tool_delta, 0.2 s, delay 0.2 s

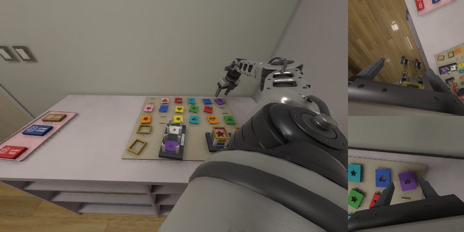R 313 382 677, -9 95 28, 95 0 30, 64. L -470 -25 41, 0 100 0, 64 0 77, 110. Base. Head -50 40. Camera 1315, 0 64 76, 100 0 0

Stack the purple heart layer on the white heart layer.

R495500518500501500500 L500500500 B500500500
